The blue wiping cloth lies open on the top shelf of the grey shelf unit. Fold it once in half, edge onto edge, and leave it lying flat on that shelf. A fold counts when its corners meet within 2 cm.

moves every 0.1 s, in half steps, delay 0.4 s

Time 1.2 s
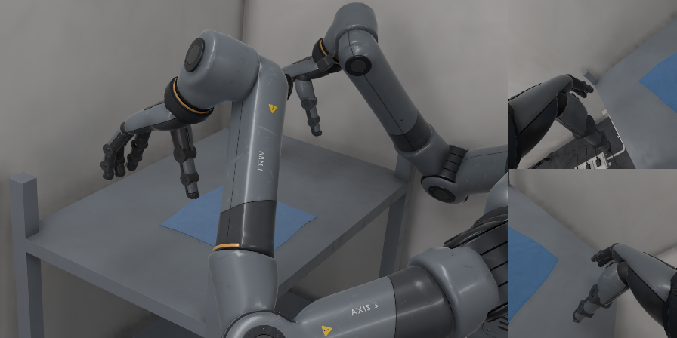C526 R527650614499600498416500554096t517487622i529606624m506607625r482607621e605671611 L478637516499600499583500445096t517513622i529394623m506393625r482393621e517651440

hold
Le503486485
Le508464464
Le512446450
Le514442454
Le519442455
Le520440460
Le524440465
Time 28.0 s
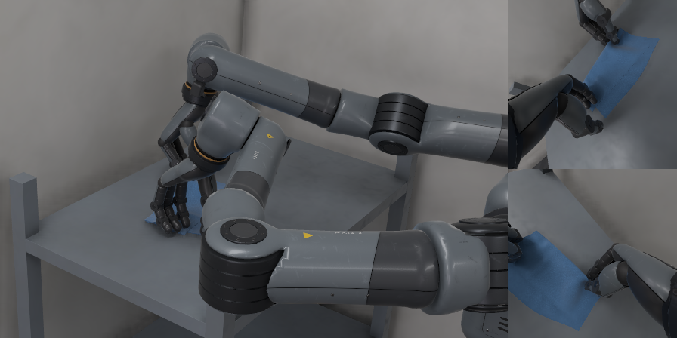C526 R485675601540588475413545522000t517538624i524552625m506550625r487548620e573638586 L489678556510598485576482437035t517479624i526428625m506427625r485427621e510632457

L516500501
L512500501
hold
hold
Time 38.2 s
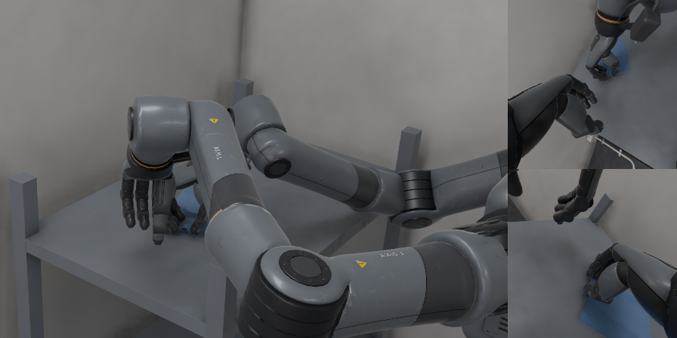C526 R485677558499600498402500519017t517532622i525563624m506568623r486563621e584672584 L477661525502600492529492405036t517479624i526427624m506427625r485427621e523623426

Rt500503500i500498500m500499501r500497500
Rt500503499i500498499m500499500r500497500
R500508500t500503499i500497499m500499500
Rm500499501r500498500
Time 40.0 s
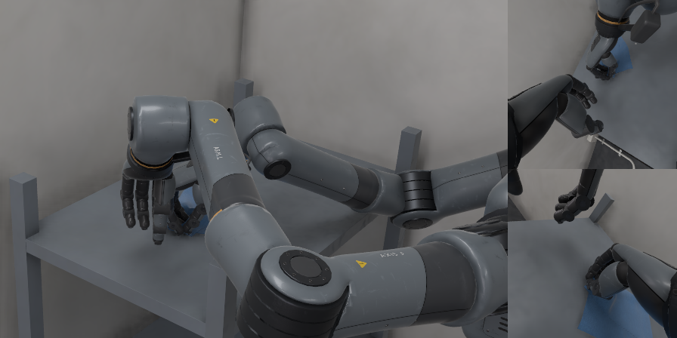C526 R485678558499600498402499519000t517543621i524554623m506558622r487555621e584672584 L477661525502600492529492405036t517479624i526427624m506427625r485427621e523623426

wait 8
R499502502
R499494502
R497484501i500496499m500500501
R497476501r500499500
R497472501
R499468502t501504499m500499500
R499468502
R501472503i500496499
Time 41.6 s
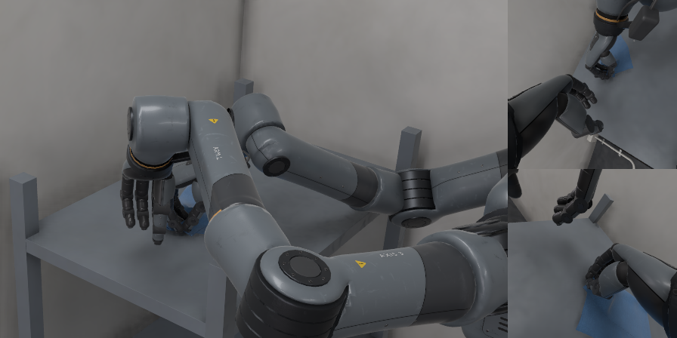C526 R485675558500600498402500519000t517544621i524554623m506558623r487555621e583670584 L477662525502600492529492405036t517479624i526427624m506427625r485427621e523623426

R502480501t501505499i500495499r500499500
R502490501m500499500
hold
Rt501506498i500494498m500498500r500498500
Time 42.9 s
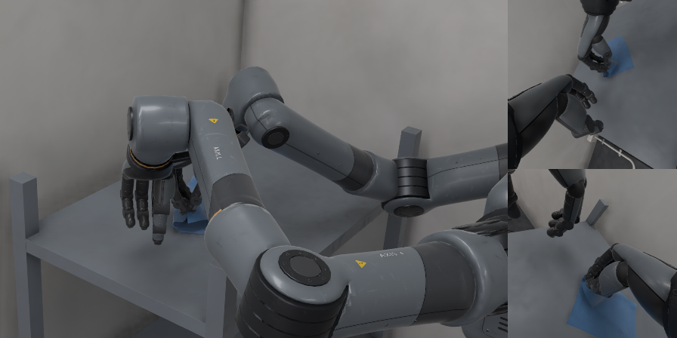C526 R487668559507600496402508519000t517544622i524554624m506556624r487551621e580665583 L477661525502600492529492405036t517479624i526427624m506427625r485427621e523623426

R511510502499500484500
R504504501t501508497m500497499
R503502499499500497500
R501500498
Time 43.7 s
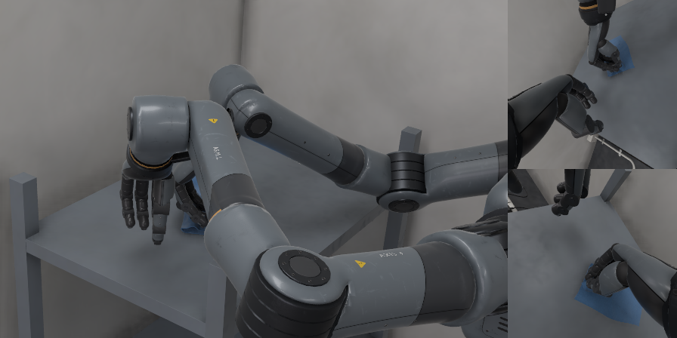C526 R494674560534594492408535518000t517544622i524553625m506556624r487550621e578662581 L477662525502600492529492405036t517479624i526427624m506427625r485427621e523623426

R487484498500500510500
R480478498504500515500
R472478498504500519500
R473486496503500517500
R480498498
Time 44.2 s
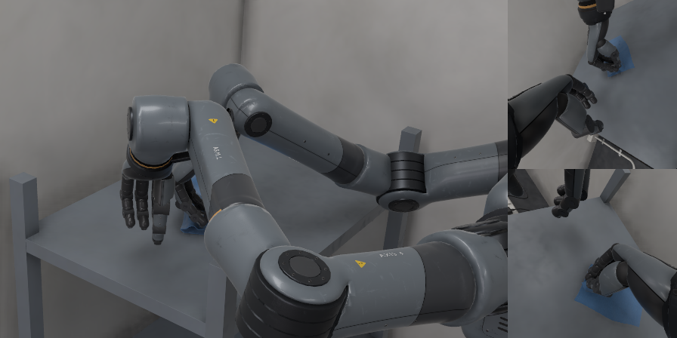C526 R493673560532595491407533518000t517544622i524553625m506556624r487550621e578662581 L477662525502600492529492405036t517479624i526427624m506427625r485427621e523623426

R489508498500500500500
R504516498498500489500
R514518497496500485500
R517516497497500486500
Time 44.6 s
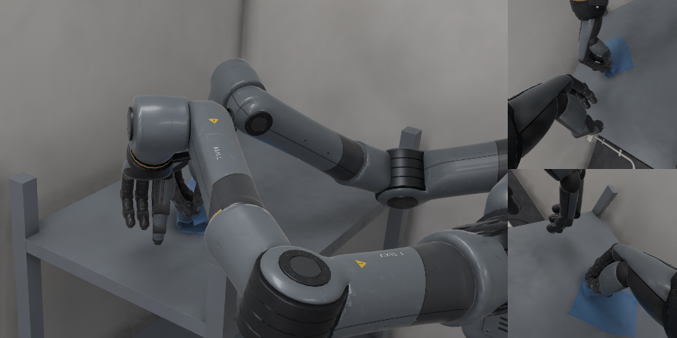C526 R487669559521598494404521518000t517544622i524553625m506556624r487550621e577660581 L477661525502600492529492405036t517479624i526427624m506427625r485427621e523623426

R514512497498500489500
R508506498
hold
hold
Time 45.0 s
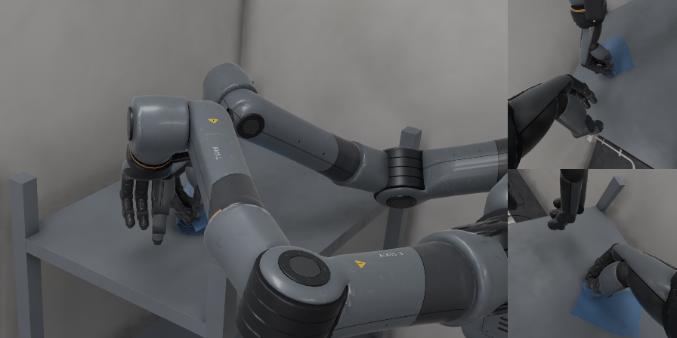C526 R488672559528596492406529518000t517544622i524553625m506556624r487550621e576660580 L477662525502600492529492405036t517479624i526427624m506427625r485427621e523623426

R502500501
R507498500501500498500
R516498499499500497500
R517500497499500497500
R514504497500500500500
R508508498504500512500
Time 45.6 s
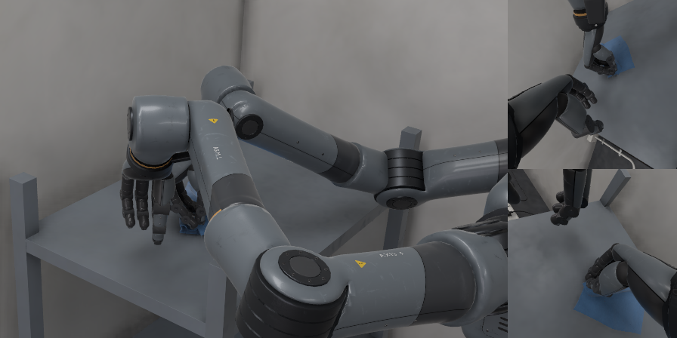C526 R490674558531595492407532518000t517544622i524553625m506556624r487550621e576660579 L477662525502600492529492405036t517479624i526427624m506427625r485427621e523623426

R503510499505500525500
R502510501506500531500
R502508501505500532500
R503506499505500532500
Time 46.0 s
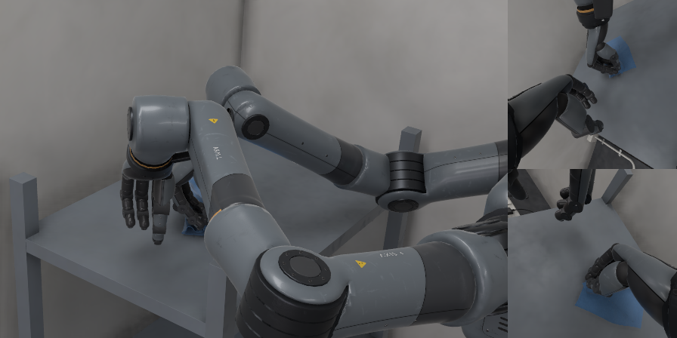C526 R493674558531595492407532518000t517544622i524553625m506556624r487550621e578664580 L477661525502600492529492405036t517479624i526427624m506427625r485427621e523623426

R503504499506500531500
R501502498504500519500
hold
hold
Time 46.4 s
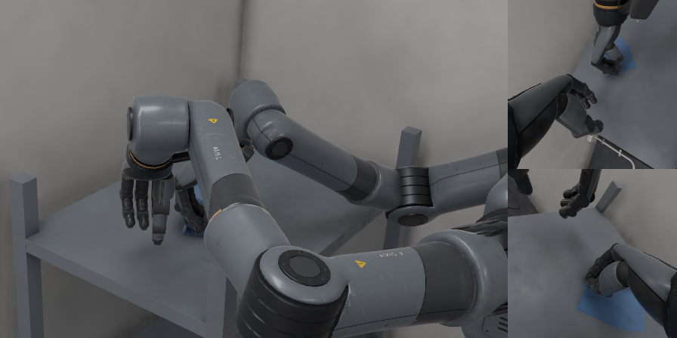C526 R492676558512599496403513519000t517544622i524553625m506556624r487550621e583671583 L477662525502600492529492405036t517479624i526427624m506427625r485427621e523623426

R500502500
hold
R502502501
R502504501
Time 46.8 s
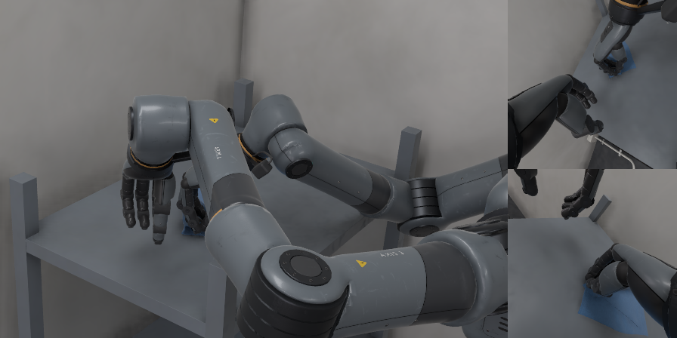C526 R492676558497600498402498519000t517544622i524553625m506556624r487550621e588676585 L477661525502600492529492405036t517479624i526427624m506427625r485427621e523623426

R500506500
hold
R500502500
hold
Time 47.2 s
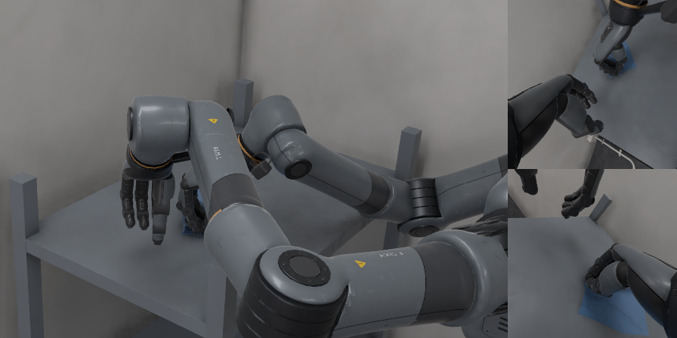C526 R492676558498600498402498519000t517544622i524553625m506556624r487550621e588676585 L477662525502600492529492405036t517479624i526427624m506427625r485427621e523623426

hold
R506500499t501505498i500495498m500499500r500501500
R511500498t501494501i500505500m500506501r499509501
R516502499t500482502i501512501m500513501r499516501
R517500497t500479502i501515501m500515501r498519500
R516500499t500480501i501514500m500514500
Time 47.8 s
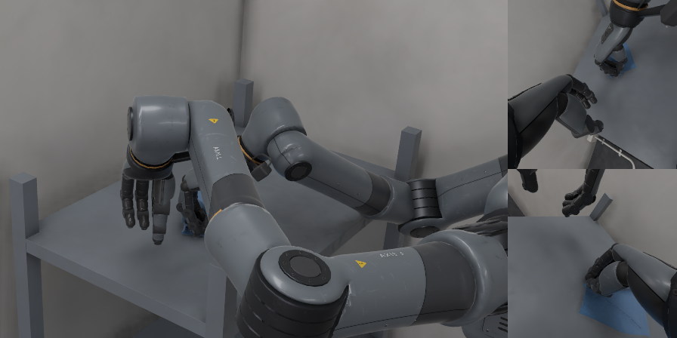C526 R492677558498600498402498519000t517544622i524553625m506556624r487550621e588677585 L477661525502600492529492405036t517479624i526427624m506427625r485427621e523623426

R510502500t500486500m500510500r499508499
Rt500490499
Ri500502500m500501500
Rm500498500
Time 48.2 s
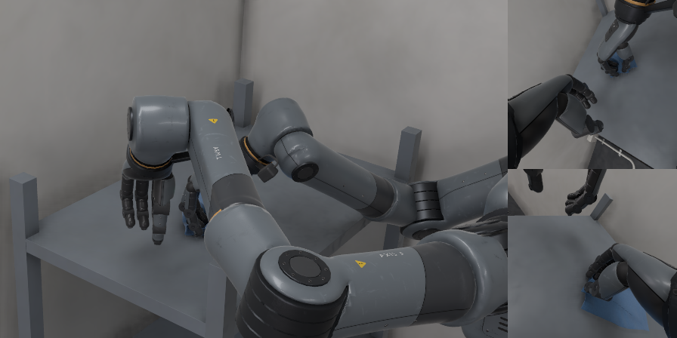C526 R495677557497600498402498519017t517531623i525563625m506566625r486564622e590678586 L477661525502600492529492405036t517479624i526427624m506427625r485427621e523623426

R501500498t500499500i500499500m500501500r500498500
Rt500508500i500497499m500499500r500495500
Rt501514499i500494499m500499500
Rt501515498i500494498m500497499
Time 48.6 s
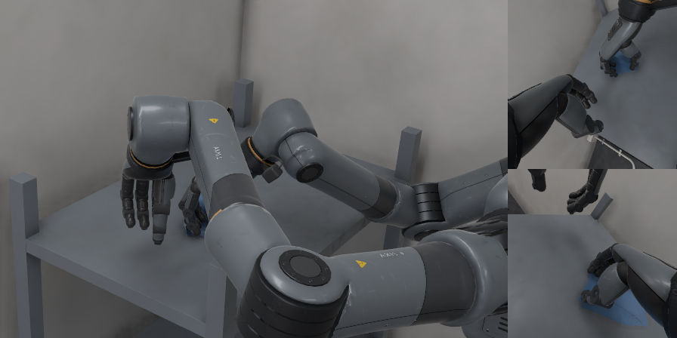C526 R496677557498600498402498519039t517518623i526571625m506575624r485572621e590679586 L477661525502600492529492405036t517479624i526427624m506427625r485427621e523623426

Rt501511498i500495499
Rt500505500i500497500m500497500r500498500
Rt500499501i500500501m500499501
Rt499496502m500499501r500497500
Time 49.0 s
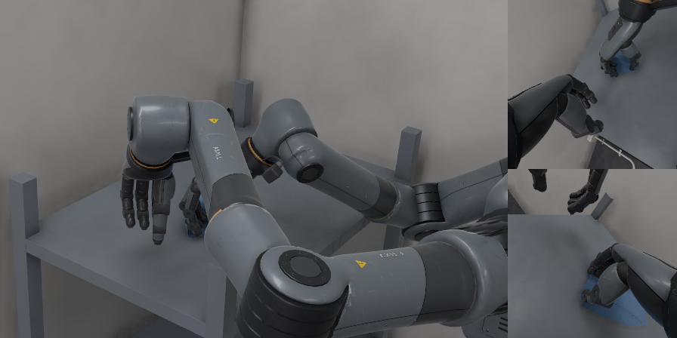C526 R497677557498600498402498519032t517523623i526569624m506574624r485568621e590679586 L477661525502600492529492405036t517479624i526427624m506427625r485427621e523623426

Ri500500501m500499500r500497500
Rm500498500r500497500
Rt500498500r500497500
hold
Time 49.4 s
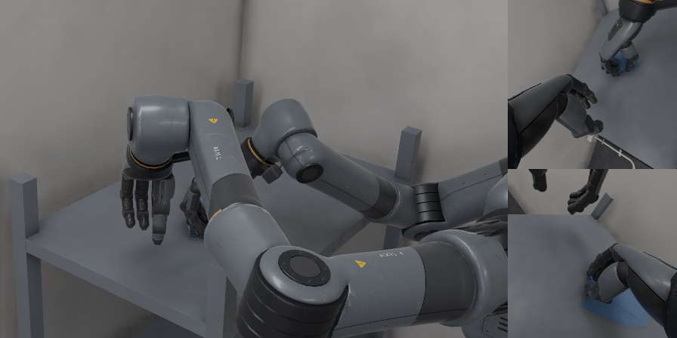C526 R496677557498600498402498519019t518532622i525564624m506571624r486566621e590679586 L477662525502600492529492405036t517479624i526427624m506427625r485427621e523623426

R500492500m500499500
R500482500
R500472500
R502468501t500494501i501508500m500503500r499508500
R500476500
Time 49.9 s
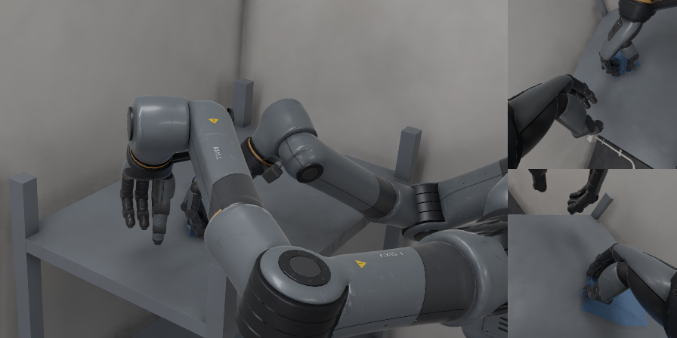C526 R497677557498600498402498519021t517529623i525564624m506569624r486562621e590679586 L477662525502600492529492405036t517479624i526427624m506427625r485427621e523623426

R500490500m500503500r499509500
Rt500497500
hold
R501500498500498500500t500502500i500498500m500498500r500498500
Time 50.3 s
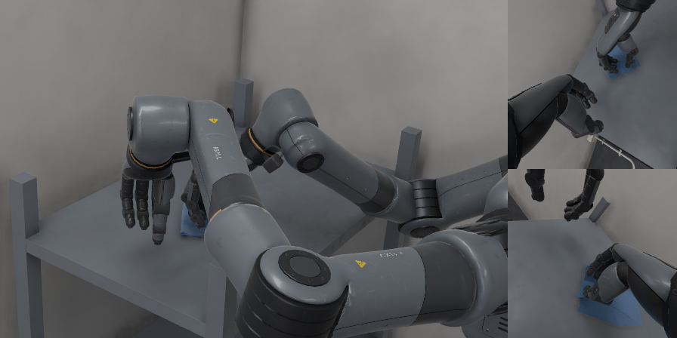C526 R496671557497600498402498519027t517525623i525568625m506570624r486565621e588676586 L477662525502600492529492405036t517479624i526427624m506427625r485427621e523623426

R499504494501488498500t500504500i500499500m500499500
R497510491499478497500t500508499i500497500
R495514489499474497500t500501500i500501500
R495516489498478499500t500504499i500498500m500498500
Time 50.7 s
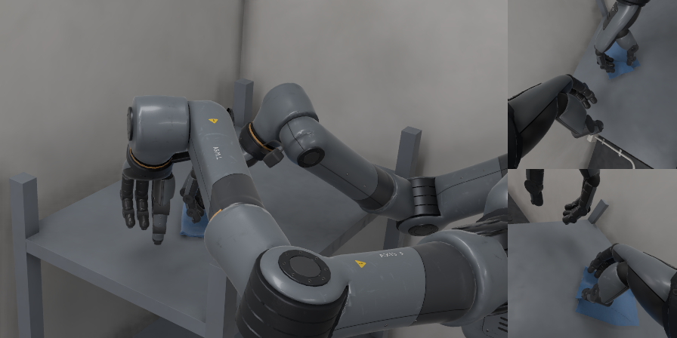C526 R496671557498600498402498519034t517522624i526572624m506572624r485572621e588676586 L477662525502600492529492405036t517479624i526427624m506427625r485427621e523623426

R499514494500488500500t500497500i500499500
R501510498500496500500
hold
hold
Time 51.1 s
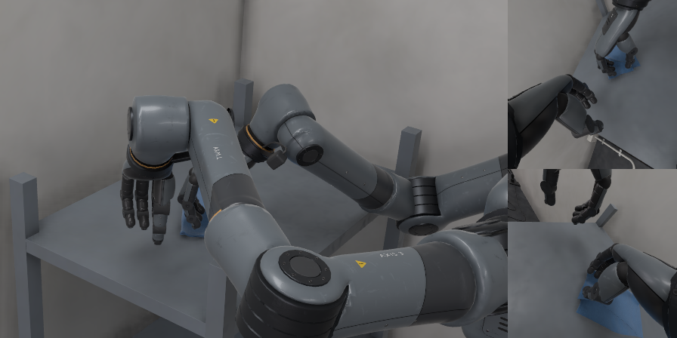C526 R496673555500600498400500506027t517527623i526570624m506571624r485569621e588676586 L477661525502600492529492405036t517479624i526427624m506427625r485427621e523623426

hold
R500502500
R501508503
R501512506
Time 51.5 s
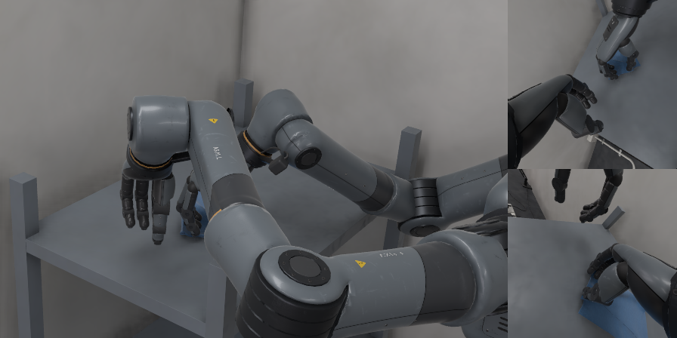C526 R495675555500600498400500500028t517525623i526569624m506569624r485569621e589677586 L477661525502600492529492405036t517479624i526427624m506427625r485427621e523623426

R501510503
R500508500
R500508500
Rt500501500i500499500r500496500
Rt500505499i500497499m500499500r501494500
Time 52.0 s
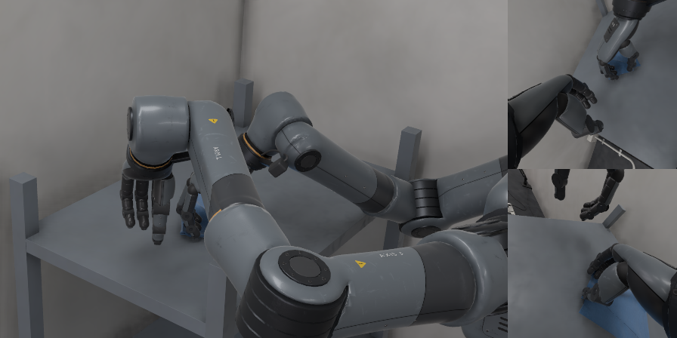C526 R495676555500600498400500500028t517524623i526569624m506569624r485569621e590678587 L477662525502600492529492405036t517479624i526427624m506427625r485427621e523623426

Rt501508499i500496499m500498500
hold
hold
Rt500500501r500499500
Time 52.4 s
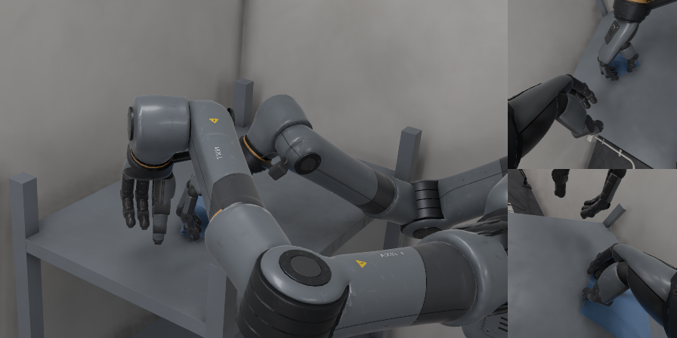C526 R495677555499600498400499500028t517524623i526569624m506568624r485569621e590678587 L477661525502600492529492405036t517479624i526427624m506427625r485427621e523623426

Rt499498501i500500501r500498500
Rt499497501i500501501m500500501
R502506501i500500501r500498500
Rm500499501r500498500
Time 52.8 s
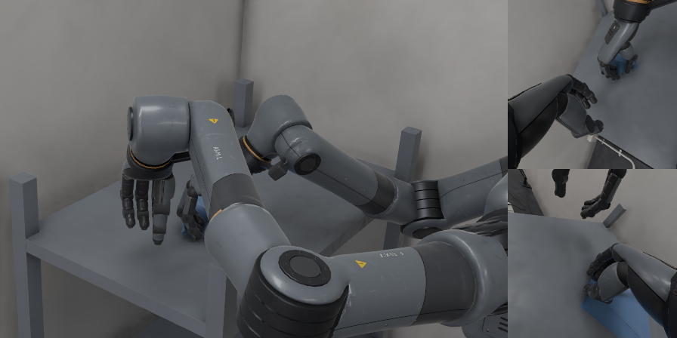C526 R495677555499600498400499500018t517531623i525565624m506566624r486562621e590678587 L477661525502600492529492405036t517479624i526427624m506427625r485427621e523623426

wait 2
Ri500499500r500499500
hold
Rm500500501
hold
Rt500502500i500498499m500499500
Rt501506499i500496499m500498500r500499500
Rt501511497i499493498m500497499
Rt501510497
R500506500t501507498i500496499m500498500r500499500
hold
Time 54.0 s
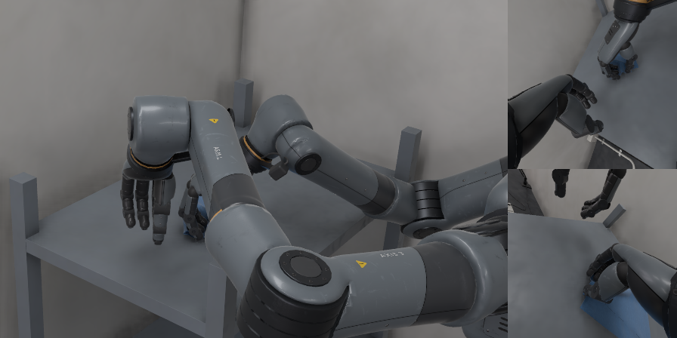C526 R496677555499600498400499500014t517532623i525563624m506563624r486559621e590678587 L477661525502600492529492405036t517479624i526427624m506427625r485427621e523623426

Rt500502500i500498500m500499501r500499500
R502506501t500502500m500499501r500498500
Ri500498500
Rt500503500i500498500m500499501r500498500
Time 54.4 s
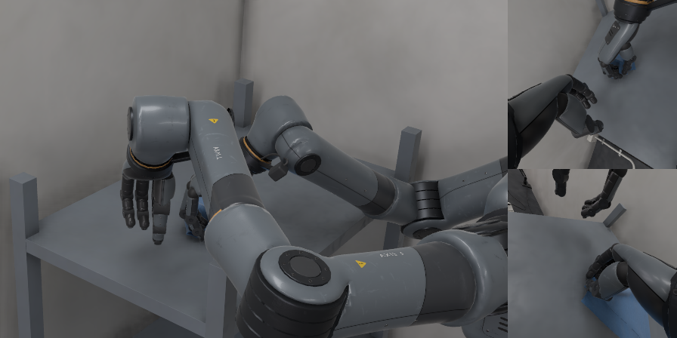C526 R495678555499600498400499500000t518542620i524556623m506558623r486558620e590678587 L477661525502600492529492405036t517479624i526427624m506427625r485427621e523623426

R500506500t500503499i500497499m500499501r500498500
hold
Rt500504499m500499501r500498500
Ri500498500
Ri500498500
hold
Rt500502499i500499500m500500501r500501501
Rt499492501i501507501m500507502r499509501
R502504501t499481503i501513502m500514502r498517501
Rt499477503i502518502m500519502r499515500
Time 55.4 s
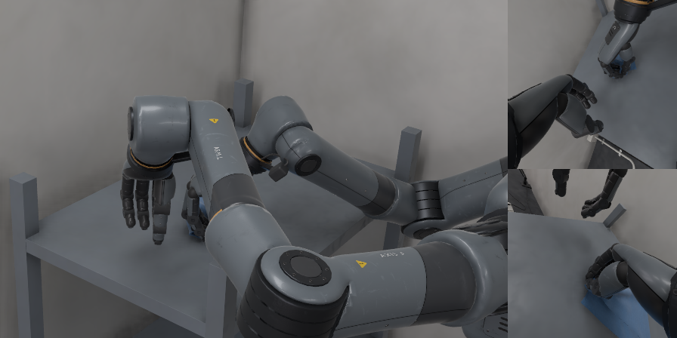C526 R495677555499600498400499500000t518543621i524554623m506556623r487554621e590678587 L477661525502600492529492405036t517479624i526427624m506427625r485427621e523623426

R499506502t499478502i502516501m500517502r499509499
Rt500483500i501514500m500514501r499507499
Rt500487499i501510499m500511501
Ri500502500m500510501
Ri500497500
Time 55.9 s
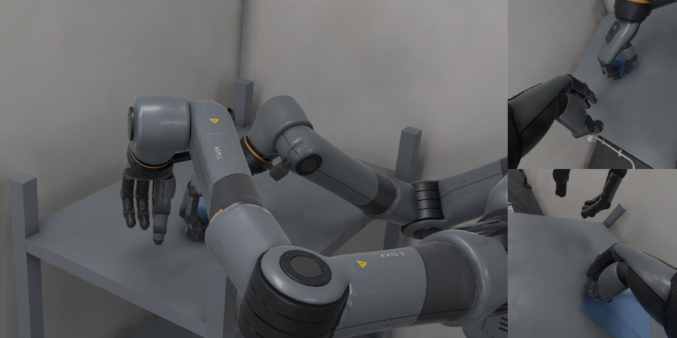C526 R496677555499600498400499500026t517526624i525569625m506569624r485569621e590678587 L477661525502600492529492405036t517479624i526427624m506427625r485427621e523623426

Rt500503500i500498500m500503501r500498500
Rt500513500i500497500m500498501
Rt501519498i500496499m500495500
Rt501516498i500495499
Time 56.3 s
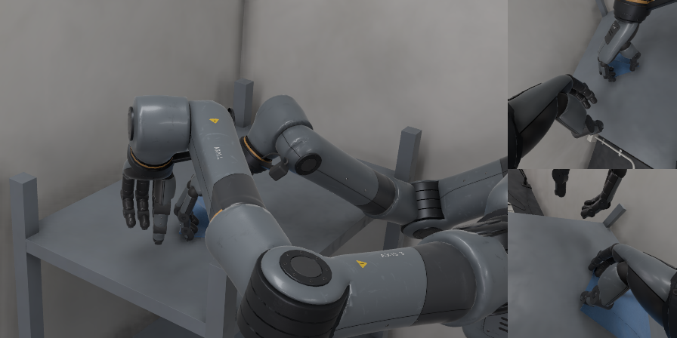C526 R496677555499600498400499500048t517513623i526579625m506577623r485575621e590678587 L477661525502600492529492405036t517479624i526427624m506427625r485427621e523623426

Rm500496500r500499500
Rt500502500m500498501r500497500
Rt500498501m500498501
Rt499496502i500501501r500497500
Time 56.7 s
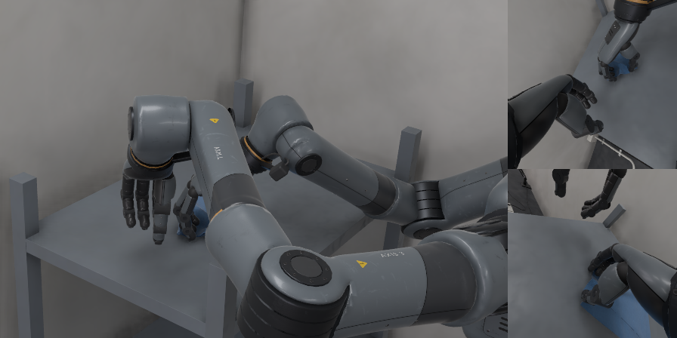C526 R495677555499600498400499500032t517526622i526574624m506575623r485573621e590678587 L477661525502600492529492405036t517479624i526427624m506427625r485427621e523623426

R502500501t499495502
R500488500r500498500
R500476500m500500501r500498500
R500468500m500499501r500498500
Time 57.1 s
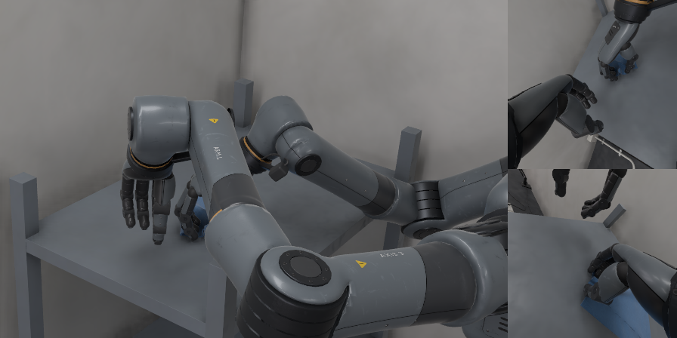C526 R495677555499600498400499500025t518530622i526572624m506571623r485570621e590678587 L477661525502600492529492405036t517479624i526427624m506427625r485427621e523623426

R500470500t500492500i500502500m500504501r499507500
R501500498
hold
R502506501
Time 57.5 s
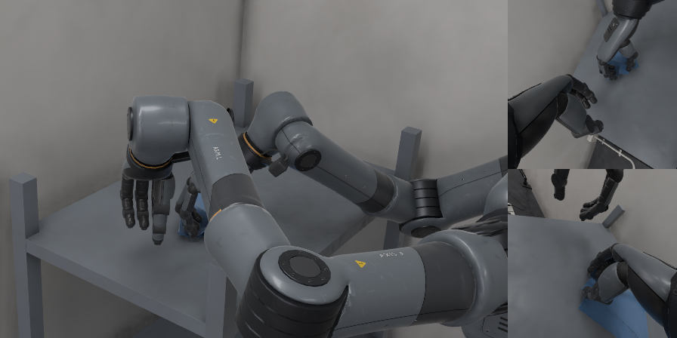C526 R495675555500600498400500500029t517526623i526573625m506571624r486568621e589677587 L477662525502600492529492405036t517479624i526427624m506427625r485427621e523623426

hold
hold
hold
R504494505501502498500 L505500503499500502500
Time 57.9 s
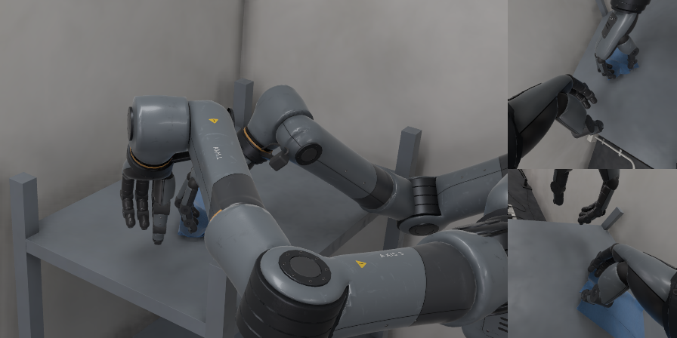C526 R496673555500600498400500500039t517519623i526575625m506575625r485575621e588676586 L477661525502600492529492405036t517479624i526427624m506427625r485427621e523623426

R510486514501502496500 L509502508498502503500
R522484527501504491500 L520508521498502503500
R535488541501506488500 L531512533497502505500
R547494552499506487500 L544518545497504505500
R555500562500506486500 L553524553495504504500
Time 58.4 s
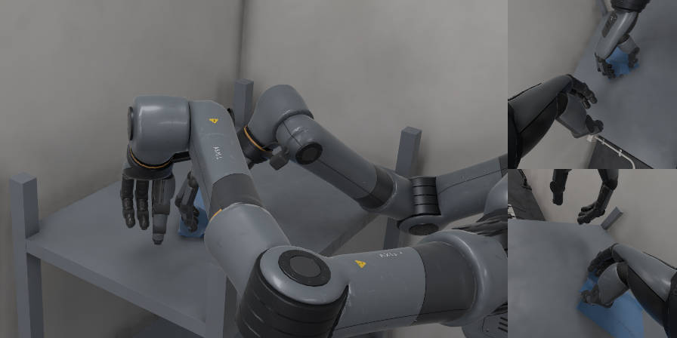C526 R496673555500600498400500501040t517519623i526575625m506575625r485575621e588676587 L477662525501600492529492405036t517479624i526427624m506427625r485427621e523623426

R553506561502506487500 L555530557495502504500
R548510554502506489500 L555532557497502505500
R536514539500504493500 L550532551497504505500
R525516524 L542532541
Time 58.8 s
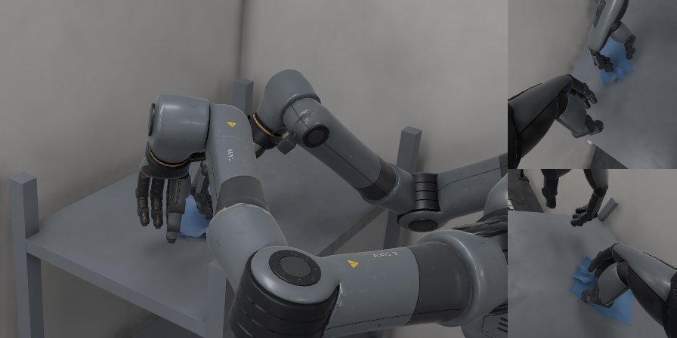C526 R504670565509600498401509505040t517519623i526575625m506575625r485575621e592677591 L484665533498599489527490404036t517479624i526427624m506427625r485427621e519626431

R513510513501500498500 L530528528501502503500
L519524518
L509516508500500500500
R499500497 L503508502
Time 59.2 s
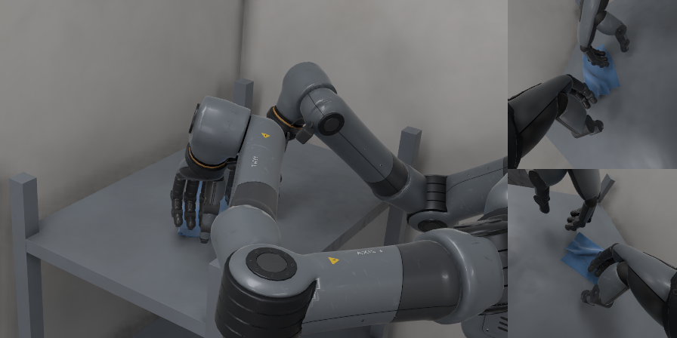C526 R514673575515599498401515509040t517519623i526575625m506575625r485575621e597680595 L495671545494599486525487404036t517479624i526427624m506427625r485427621e515631439

hold
hold
hold
R500504500 L499502497
